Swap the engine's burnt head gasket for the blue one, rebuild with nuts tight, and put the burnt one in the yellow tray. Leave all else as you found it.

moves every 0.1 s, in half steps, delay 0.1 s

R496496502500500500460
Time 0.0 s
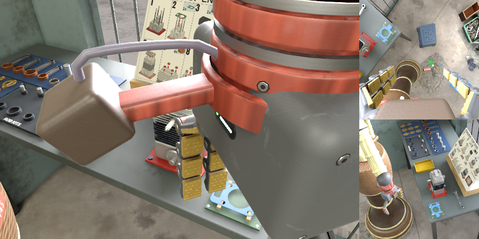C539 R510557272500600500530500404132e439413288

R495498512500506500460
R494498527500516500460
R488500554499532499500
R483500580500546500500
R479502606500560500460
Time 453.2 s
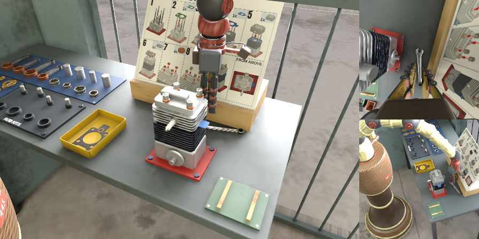C539 R522615408500600500523500597020e464469362

R499554499
R497552497
R500542497
R500532497
R500516497
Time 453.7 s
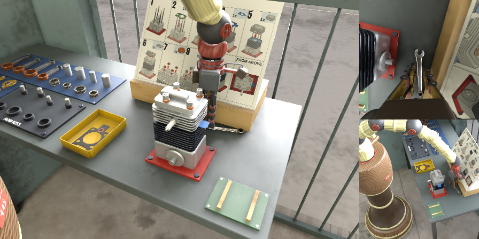C539 R522629408500600500523500597020e466480364

hold
R497496497
hold
hold
R499498499
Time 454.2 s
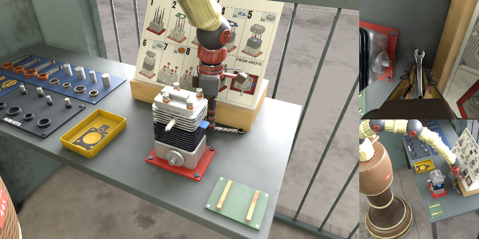C539 R522631408500600500523500597020e467482364

R499500499
R500502497
R498504496
R498504496
R497504497
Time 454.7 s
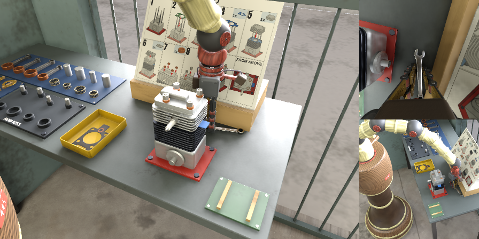C539 R522633408500600500523500597020e467483364

R499496499
hold
hold
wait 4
R499498499500500500490
hold
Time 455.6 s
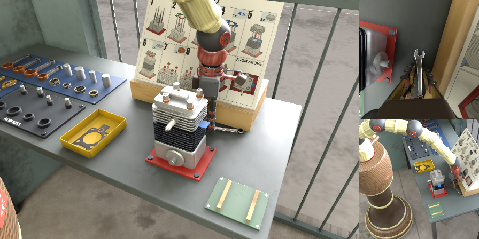C539 R522633408500600500523500597020e467484364

hold
hold
hold
hold
R498496496500500500495
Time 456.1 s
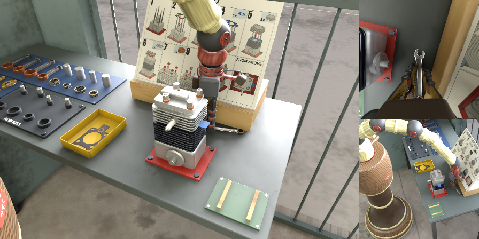C539 R522633408500600500523500597014e467484364

hold
hold
hold
R494496492
R491496483
R488496478
